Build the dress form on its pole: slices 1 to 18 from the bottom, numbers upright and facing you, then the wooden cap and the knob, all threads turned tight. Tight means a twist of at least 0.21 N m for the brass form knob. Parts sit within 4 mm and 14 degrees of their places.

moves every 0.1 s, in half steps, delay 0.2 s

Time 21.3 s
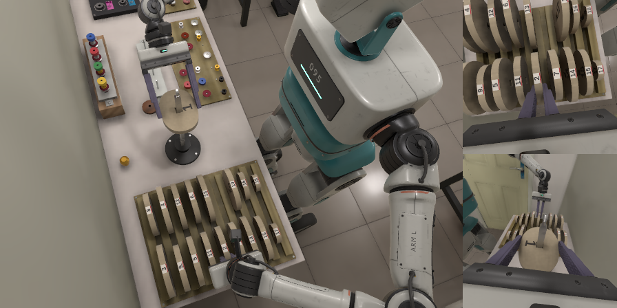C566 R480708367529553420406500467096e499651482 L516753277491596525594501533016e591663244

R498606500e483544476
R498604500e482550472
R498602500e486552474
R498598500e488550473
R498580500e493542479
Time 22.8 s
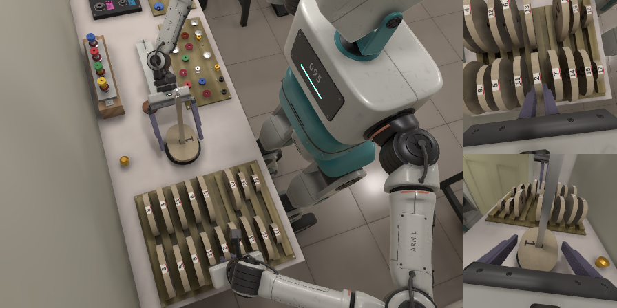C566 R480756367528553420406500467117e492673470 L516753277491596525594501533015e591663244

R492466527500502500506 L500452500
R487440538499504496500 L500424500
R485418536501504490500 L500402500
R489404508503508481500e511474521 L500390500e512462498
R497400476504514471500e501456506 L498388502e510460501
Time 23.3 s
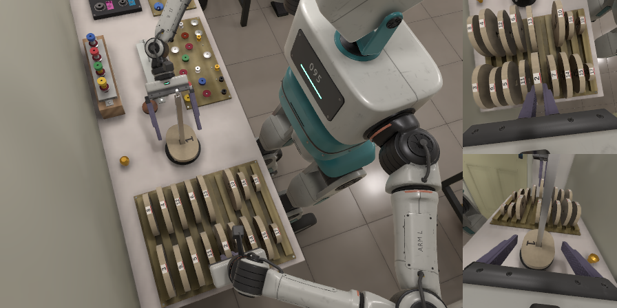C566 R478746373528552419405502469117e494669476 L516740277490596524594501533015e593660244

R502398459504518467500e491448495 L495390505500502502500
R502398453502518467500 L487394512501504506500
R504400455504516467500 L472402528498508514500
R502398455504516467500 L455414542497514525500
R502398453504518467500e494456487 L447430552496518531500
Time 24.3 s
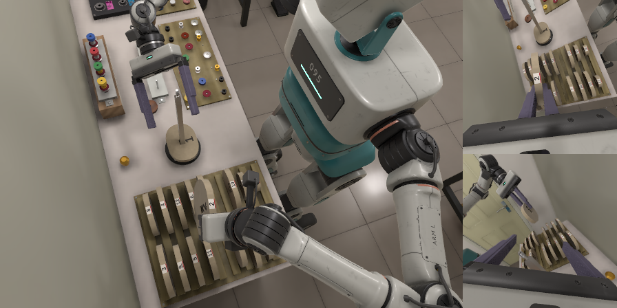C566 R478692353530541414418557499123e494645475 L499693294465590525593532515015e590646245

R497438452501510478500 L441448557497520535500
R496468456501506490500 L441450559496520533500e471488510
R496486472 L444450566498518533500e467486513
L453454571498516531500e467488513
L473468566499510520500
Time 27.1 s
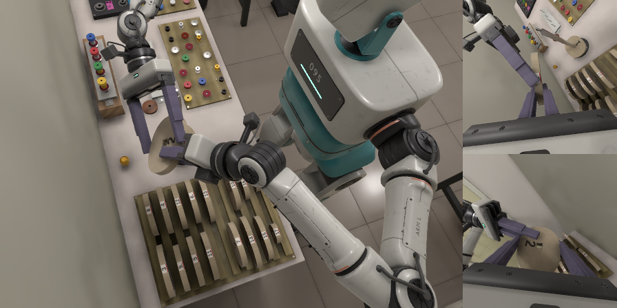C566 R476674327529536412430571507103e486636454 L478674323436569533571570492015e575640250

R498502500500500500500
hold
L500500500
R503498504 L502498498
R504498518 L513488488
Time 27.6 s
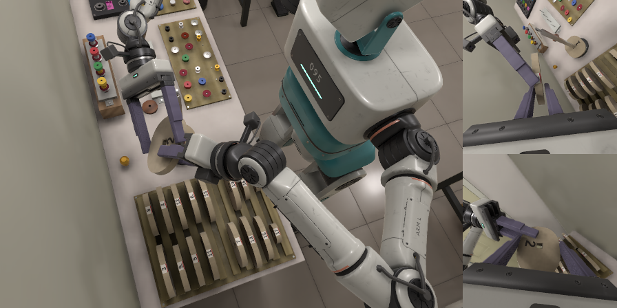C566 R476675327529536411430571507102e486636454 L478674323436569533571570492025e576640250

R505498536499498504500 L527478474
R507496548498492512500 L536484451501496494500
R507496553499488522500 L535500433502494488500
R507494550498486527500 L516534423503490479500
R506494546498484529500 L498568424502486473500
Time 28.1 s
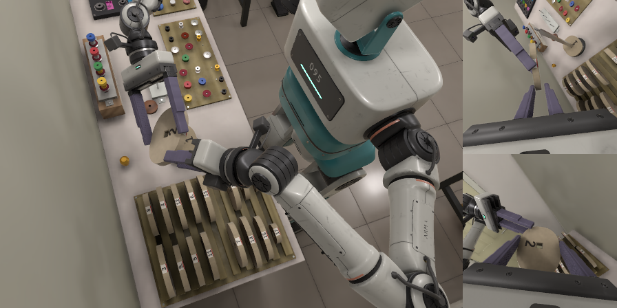C566 R477674334529537412427568505102e488636461 L483671317437570533572569493025e582641248

R504494544498484529500 L488582425502484469500
R504492542498484529500 L488582425502484469500
R506492542496484531500e518496526 L488582427502484471500e480510505
R506494542496484531500 L488580427502482473500
R506494544498484529500 L490578425502482471500
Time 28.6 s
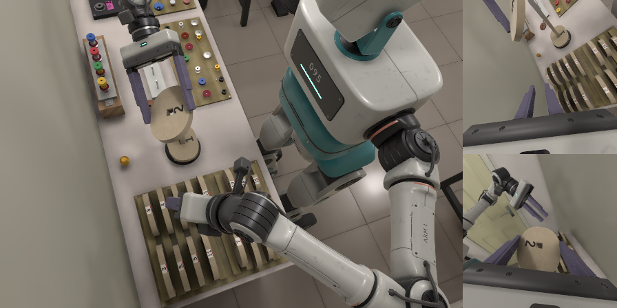C566 R478673346530543415412546492102e493636470 L483687296451583528587550504025e583646247

R504492544498484529500 L490580425502484471500
R504494542498484529500 L488580427502484471500
R504496542498484529500 L488578427502484473500
R504500542498484529500 L488578429502484473500
R503506538498486527500 L488580431500484474500
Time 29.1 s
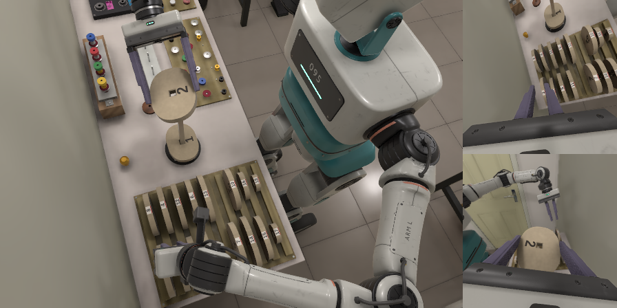C566 R479671358529549418405519477102e498637478 L480709276471592525595524519025e574650249

R504522526498490518500 L490586443501486478500
R502534512499494508500 L490590459500488484500
R501524504 L493578479499494490500
L493556493
L496528499498498500500
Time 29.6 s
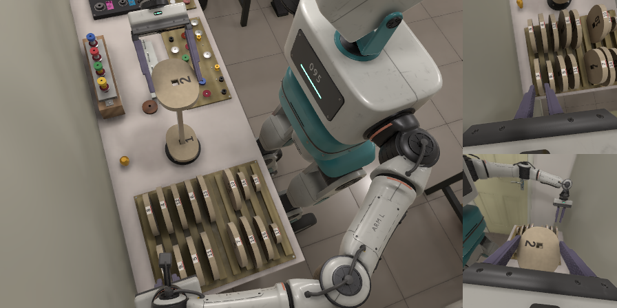C566 R480675366528553420406500467102e502641484 L478731260489596526595502532025e558659258

L500510500
hold
hold
R502514498498500500500 L499514504
R502528498e500504502 L499530508
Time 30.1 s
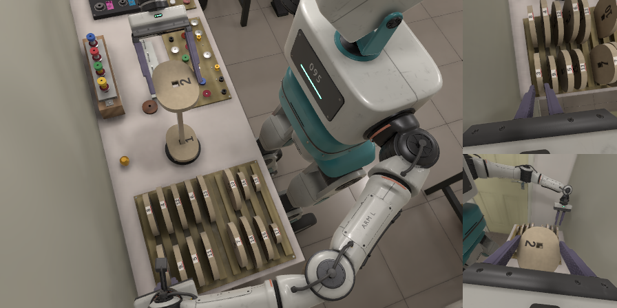C566 R480676366528553420406500467102e502641484 L477739260491596525594501533025e556663260

R502536500 L500540512
R500534500 L498542512
R500536500 L495540511
R498540500 L495534509500500500487
R500558500 L497520505
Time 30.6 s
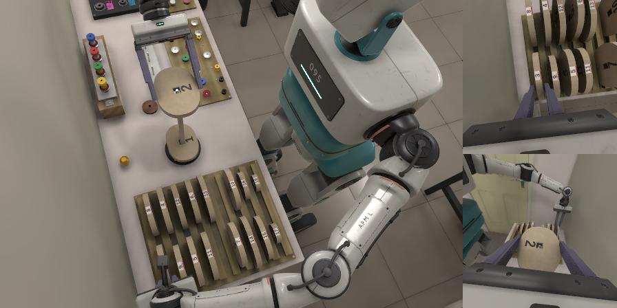C566 R481683366528553420406500467102e502643484 L477747262491596525594501533025e555666261

R500582500
R500596500e489526493
R498606500e484524486 L500500500500500500495
R498612500
R498612500 L500500500500500500495
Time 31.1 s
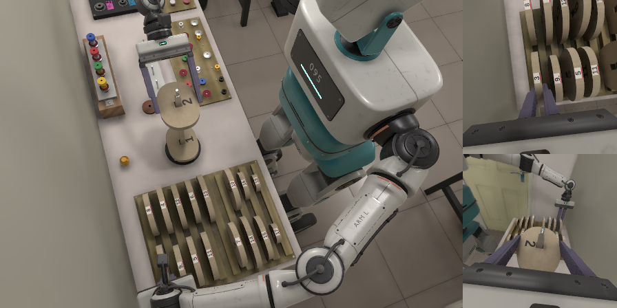C566 R481701366528552420406500467102e500648483 L476752263491596525594500533016e554669262

R498612500
R498612500
R498610500e482550472
R498606500e484550470
R498586500500502500500e491546477
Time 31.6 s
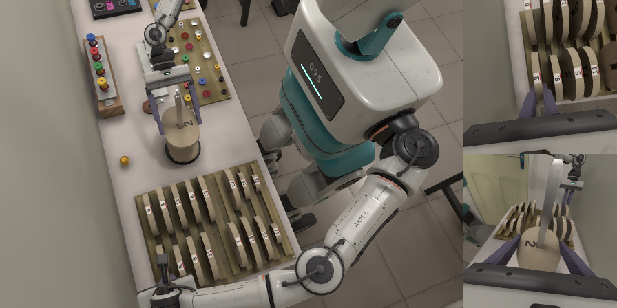C566 R481731366528553420406500467102e495660478 L476752263491596525594500533016e554669262

R498560500e493536481
R498534500
R498516500500500500521
hold
hold
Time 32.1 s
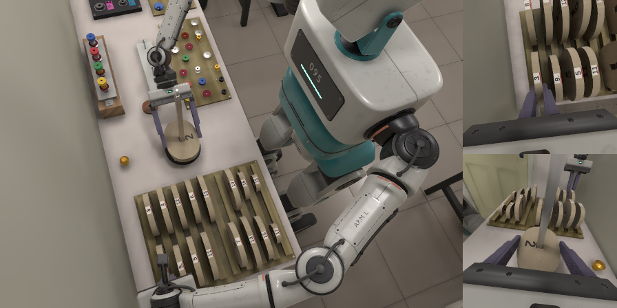C566 R481752366528552419406500467102e492671472 L476752263491596525594500533015e554669262

hold
hold
R502500500
R502498502 L500496500
R496484515 L500478500
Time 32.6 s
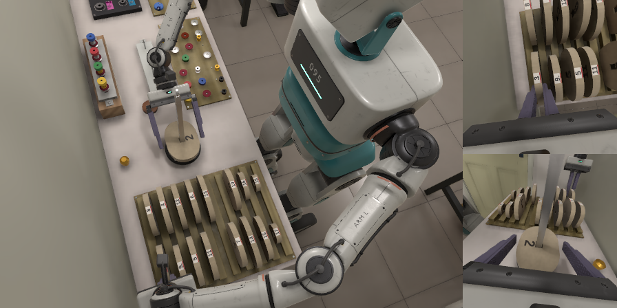C566 R480752366528552419406500467123e492671472 L476752263491596525594500533015e554669262

R490466530500500500504 L500452500
R487440538501502496500 L500422500
R485418534503504490500 L500400500
R489406508502510482500 L500390500
R497402476502514471500e501460506 L500388502
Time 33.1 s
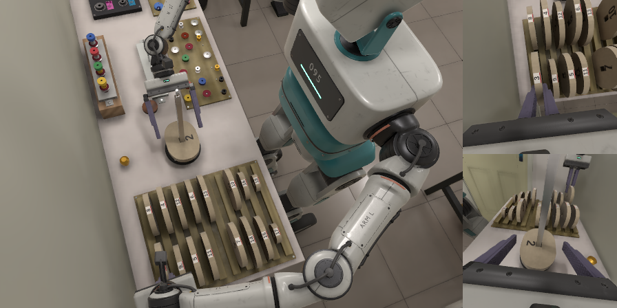C566 R478743373528552419405502468125e494667477 L476739263491596524594501533015e555664260

R502404459504516467500e494460497 L501388508500502502500
R502404455504518467500e495462491 L500392518499504508500
R504406455502518467500e495462491 L501402538498510516500
R502404453502518467500e494466489 L502414558499514524500e547464473
R502404453504518467500e494466487 L500432571498518529500e555474472
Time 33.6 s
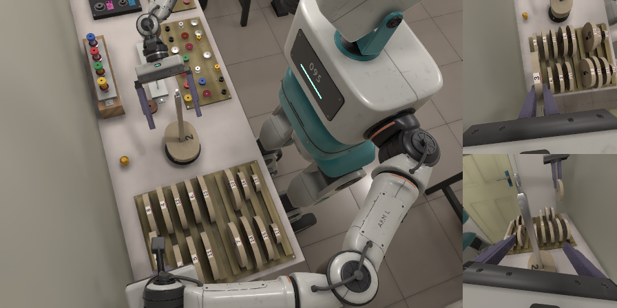C566 R477716365529547417406528483127e496655479 L476709266487596524595505531015e559650258

R502404455504516467500e494464485 L501444579498520533500e549484475
R502408455501516465500e494464483 L501452581498520533500
R502406455501518465500 L501450579498518533500
R500406454502518467500 L501450579496518533500
R499414452502516471500 L503450580497520535500
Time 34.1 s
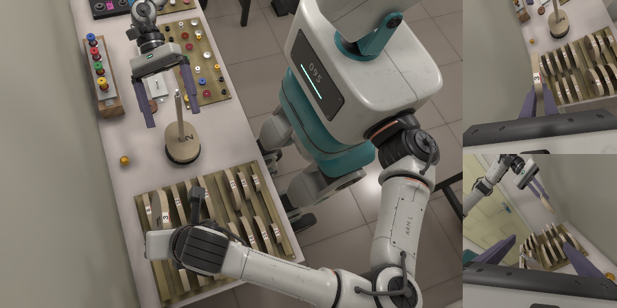C566 R478691353529540413418557498127e494645475 L476692286464590525593533515015e572644251

R497440450501512480500 L503450580498520533500
R498470454501506490500 L503450580498520533500
R498490472499502496500 L502452585498518531500
L504456588498516529500
L507470578498512518500
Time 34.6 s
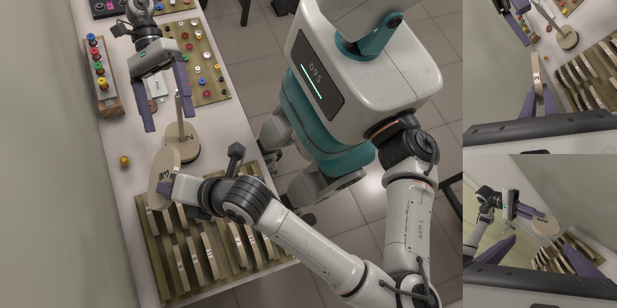C566 R478675340527536411430571508127e492637468 L477679308442576530579561498015e579643249

L506486558499506508500
L502498532
hold
hold
L500500498
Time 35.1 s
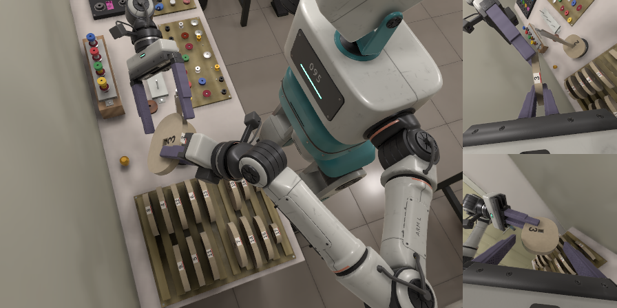C566 R477674340527536411430571508127e491637467 L478673323436569534571570491015e576641250

R500500498
R496500486
R496500470
R494500458
R494500454e484492458
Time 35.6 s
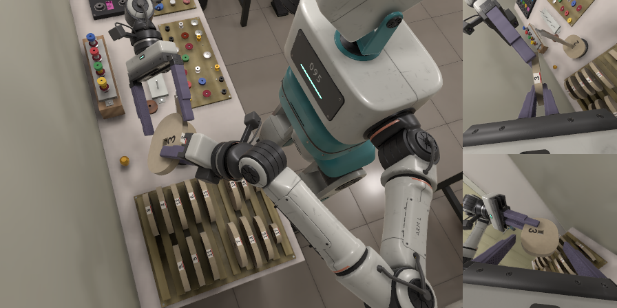C566 R477674338527536411430571508127e491637466 L478673323436569534571570492015e576641250

R494500456e486494459 Le504494499
R495500464498500500500e487500467
R497500480
R499500494
hold
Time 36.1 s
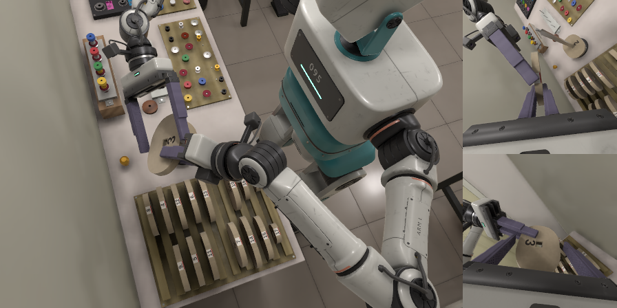C566 R476674327528535411430571507127e486636456 L478673323436569534571570492015e576640250

R500500500500500500476
R500500500
hold
hold
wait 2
R500500500500500500495
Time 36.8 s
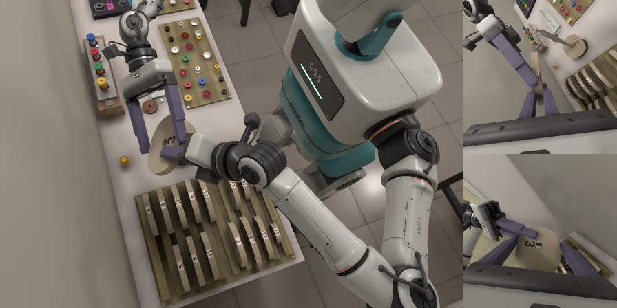C566 R476674327528535411430572507107e486636455 L478674323436569534571570492016e576640250

hold
L500500500500500500510
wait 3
R500500500
hold
R501500504 L504498497
R503500522500500502500 L514488488
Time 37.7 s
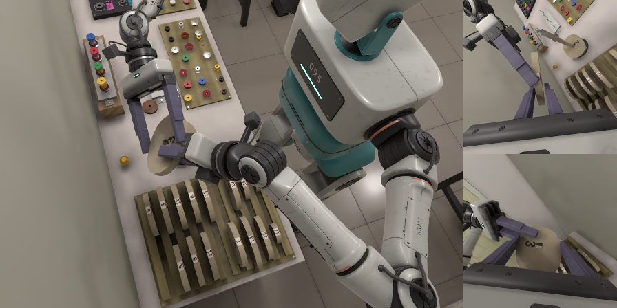C566 R476674327527535411430572507106e486636455 L478674323436569534571570492026e576640250

R506498544499498506500 L525478476502500500500
R508494555498492516500 L533488463503496494500
R508492555498486527500 L532510453506492483500
R505494552496482531500 L512548458511490476500
R505494550496480533500 L490578469514488470500
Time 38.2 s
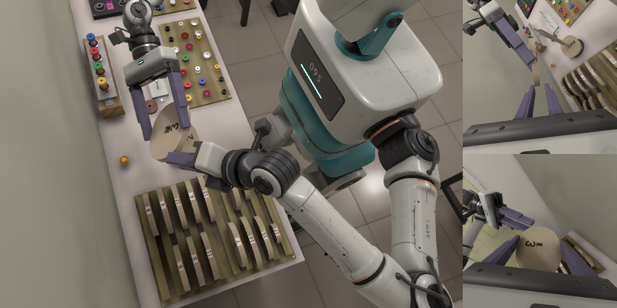C566 R477674336527537411424565504106e489636462 L484671317438571533574567494026e582640248

R503492548496482533500 L480594474514486468500
R505492548496482533500 L481592476514486468500
R507492548498482533500e522494531 L482592474514486470500
R507492548498482533500 L483592476514486470500e465522511
R507494548496482533500 L483592476514486470500
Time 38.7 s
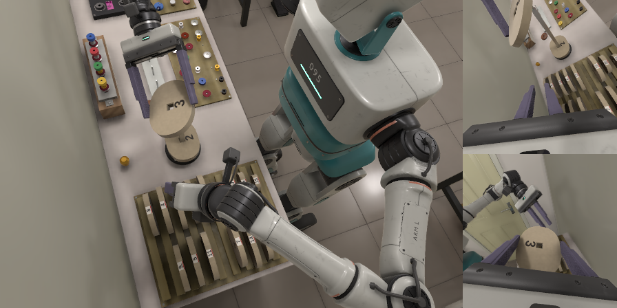C566 R478672350530543415409538488106e494637472 L481692308455581537589544511026e578646248

R505494548496482533500 L481588476512486470500
R505496548496482533500 L483590476512486468500
R504502546498484531500 L483592478512486470500
R502520532499488522500 L484598488511488476500
R502534516500492512500 L486598498508490483500
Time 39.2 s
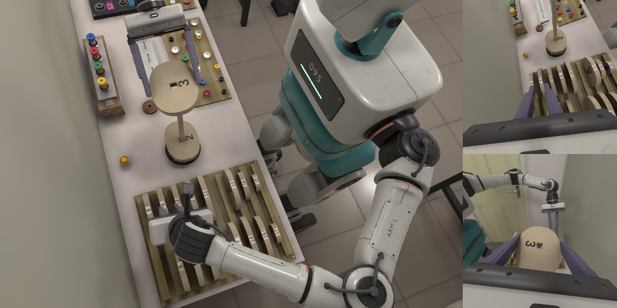C566 R480671363529550418404508471106e500638481 L476717302475586544595513527026e567655252

R501528506 L488580504505494489500
L491556507
L497528505
hold
L500500500
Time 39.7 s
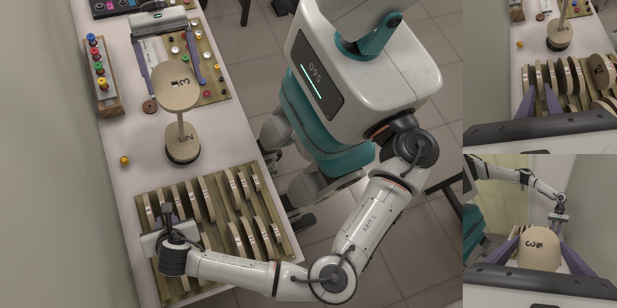C566 R480676367528552419406500467106e502641484 L473738302483586548594500533026e558666259

hold
R502502500 L500502502
R504512499498500500500 L499512508
R504526499 L498526514
R502532500 L495534519
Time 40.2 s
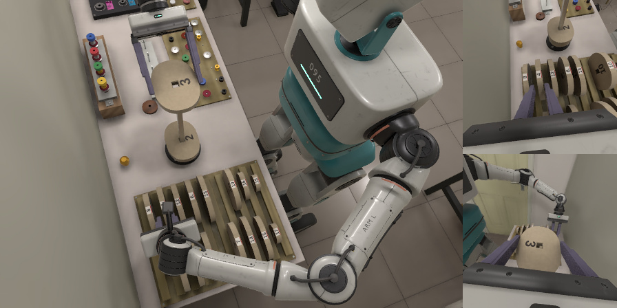C566 R480676366528552419406500467106e502641484 L473739303483586547594501533026e558666259

R500534500 L493538521
R500536500 L493536521
R500538500e498504498 L492530515500500500487
R500552500e495506497 L495518511
R500568498 L498506502
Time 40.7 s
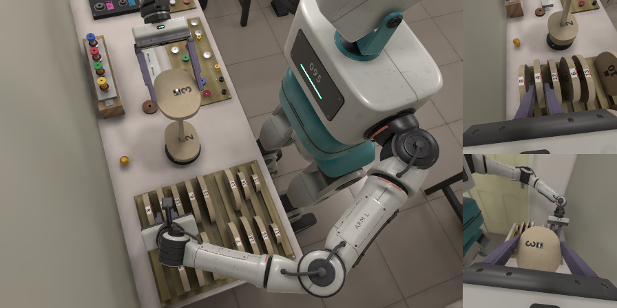C566 R481685366528551419406500467106e502644484 L472748308483586547594501533026e555670262

R500588500
R500600500
R500608500
R500608500e481534482 L500500500500498500495
R500608500e481534480
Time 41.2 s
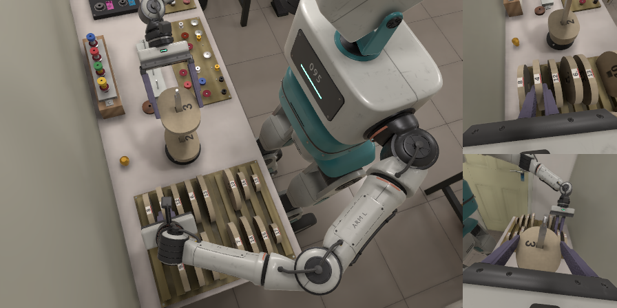C566 R481707366529551419406500467106e499650483 L471750308483586547594501533016e554672263

R498608500e483540476 L500500500500500500500
R498606500e482550474
R498600500e484548474
R500582500
R500558500
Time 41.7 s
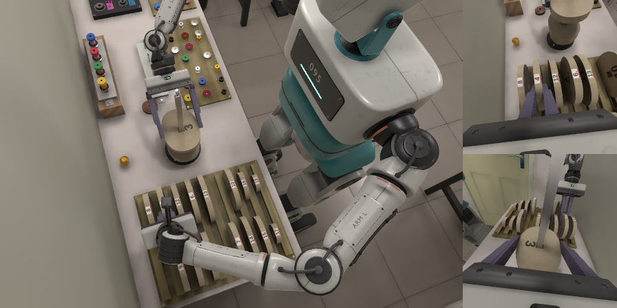C566 R481737366529551419406500466106e494661477 L471750308483586547594500533015e554672263

R500534500
R500516500500500500521
hold
hold
hold
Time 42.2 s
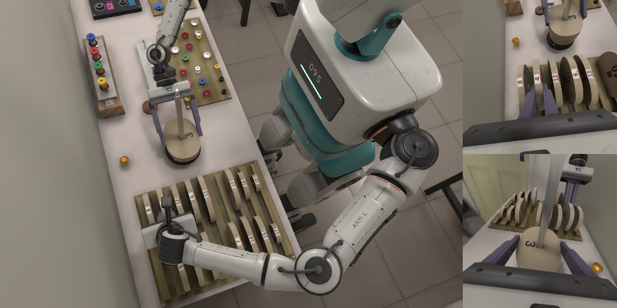C566 R481748366529551419406500467106e492669473 L472750308483587547594500533015e554672263

R500498502 L500496500
R496484515 L500478500
R490466530 L500454500
R483440539501502496500 L500424500
R485420536501506490500 L500404500
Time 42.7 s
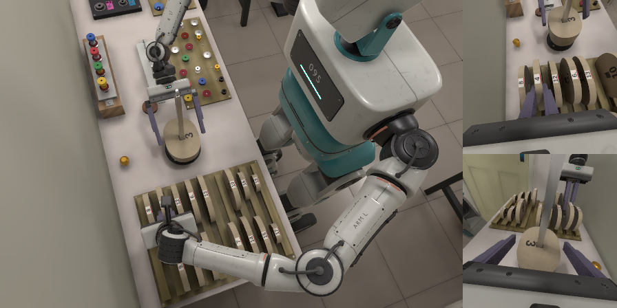C566 R480746368528551419406500467127e493668474 L471747308483587547594500533015e554671262

R491410507501510480500e515460524 L500392502
R497408476502514471500e501462504 L502392502
R500408458504516467500e493462493 L500390500500502502500e501470496
R504412455504518467500e493466491 L503392504501504506500e511448494
R502412455504518467500 L505400507498508516500e520442487
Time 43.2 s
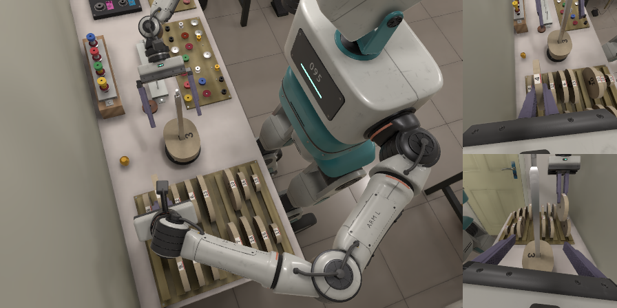C566 R477724370529548417404516476127e497658481 L472720309483587547594501533015e556658259

R502410455502518467500 L507410509497514525500
R502410453502518467500 L510430513498518531500
R500412456504516467500 L510446513498518533500
R502412455502516467500 L510452513496518533500
R500412456502518467500 L510452513496520533500
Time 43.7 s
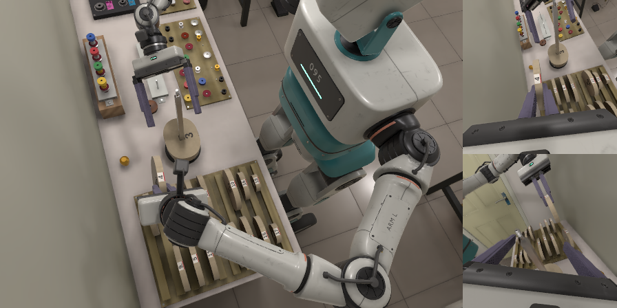C566 R478699358529542414411546493127e495649478 L473696311471583548595521522015e563648255

R500412454502518467500e495454476 L510452515496520533500
R499418452502516469500e494454473 L510452515496518533500
R497444450501512480500 L510452513498518531500
R498470454500506488500 L510452515498518531500
R496488472 L511454523496518533500
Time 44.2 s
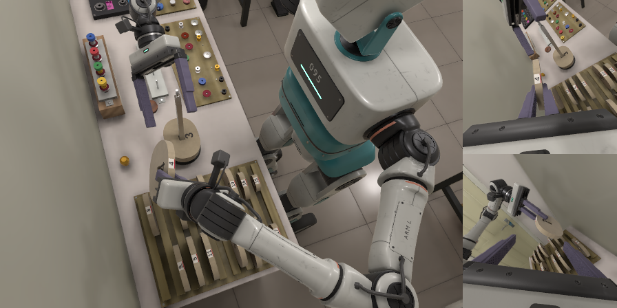C566 R478677345526536410428569506127e494638472 L476683315455573551586550505015e573648250

R499498492 L515456532496518531500
L512468543499512520500
L508486545499506508500
L504496530500502502500
hold
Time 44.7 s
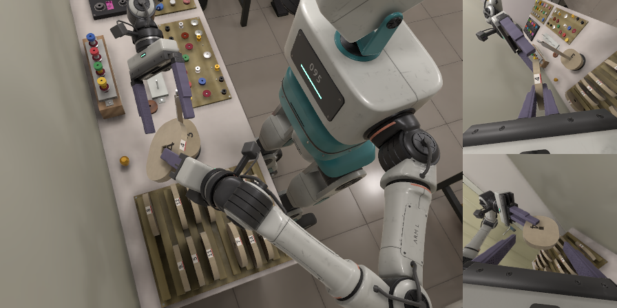C566 R477674340526535410431572508127e492636467 L479673323446562556572569492015e579649248

hold
hold
R498500484
R496500468
R496502456
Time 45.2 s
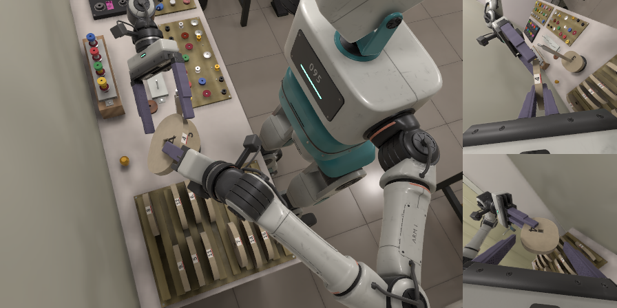C566 R477674340526535410431572508127e492636467 L480672325446562557571570492015e578649248

R495502452
R494500454498500500500
R495500462
R497500478
L500498500500500502500
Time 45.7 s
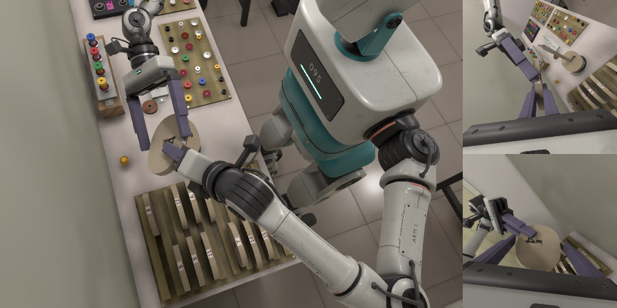C566 R476675328527534410431572507127e487636458 L480672325446562556571569492015e578649248

hold
R500500502500500500480
hold
hold
R498500500 L500500502
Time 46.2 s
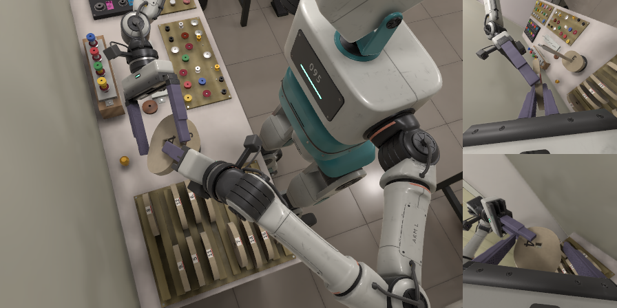C566 R476675327527534410431572507123e486636455 L480672325445562556571570492015e578649248

R498500500500500500495
hold
L502500500500500500510
hold
hold
hold
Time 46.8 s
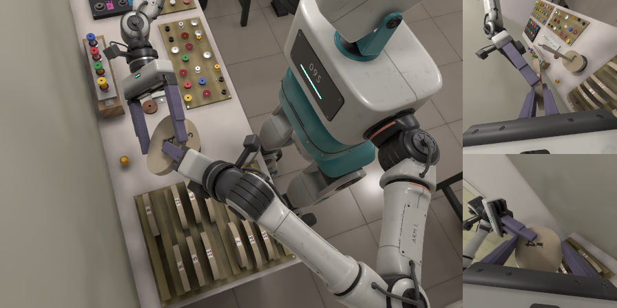C566 R476674327527534410431572506110e486636455 L479672325445562556571570492015e578649248

R501500504 L502498498
R502500518 L510490486
R505498536499498504500 L522482469500500498500
R509496549498494512500 L533482447499498494500
R507494553497488523500 L539496428499494490500
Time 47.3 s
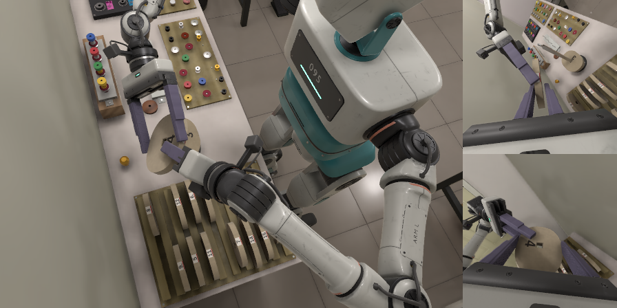C566 R476675328527534410431572507110e487636457 L480672324445562556571570492025e579649247

R507494550498484527500e519494538 L532532425495488480500
R506494546498484529500 L520566429494482473500
R504494544498484531500 L511582432494480471500
R504494544498484531500 L511584432494480471500e504500499
R506492542498484529500 L513582434494480469500
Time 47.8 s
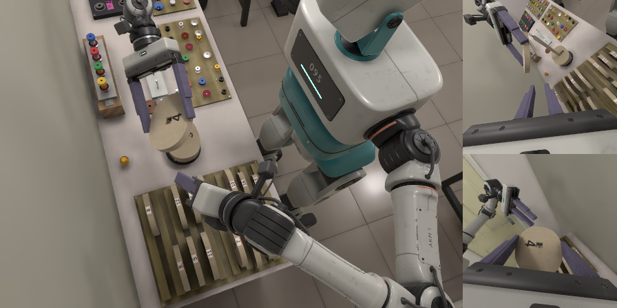C566 R478673341528538412417556497110e491636468 L489676307450570550580560497025e589649245

R506492544496484529500 L513582434494480469500
R504494544496484529500 L513584436494480471500
R504494544498484529500 L513582436492480471500
R506494542498484529500 L515580433492480471500
R504494542498484529500 L515580433494480471500
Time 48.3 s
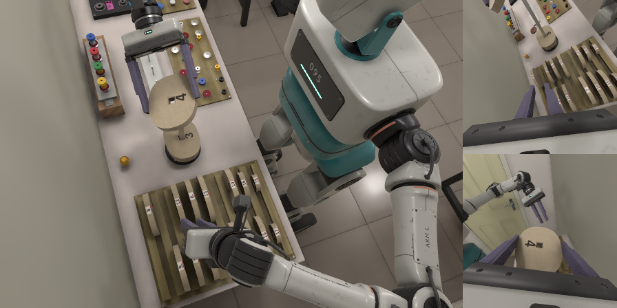C566 R479671353529543415406530483110e496637476 L492699289464585538593535511025e589651245

R504498542498484529500 L515582433494480469500
R503506540498486527500 L514582438492482471500
R504522526498490518500e515508518 L511588450493484477500
R502534512499496508500e505508507 L509590464495486480500
R501524504e503504504 L503576481496492488500
